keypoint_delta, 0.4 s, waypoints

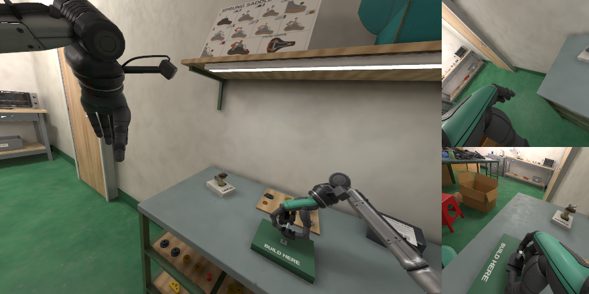R 244 364 363, -18 92 -35, -87 1 49, 22, tips 16 21 107, 17 72 108, 6 45 63, -10 43 56, -22 42 51. L -219 116 325, 0 100 0, 52 0 -86, 96, tips 15 12 123, 21 -106 124, 4 -106 125, -13 -107 122, -28 -104 102. Base. Camera 1281, 3 27 96, 99 -10 0

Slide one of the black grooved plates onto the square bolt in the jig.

R501534500486501508511500493t501512496i502489496m500500500r500500500l501499501 L500500500 B500500500
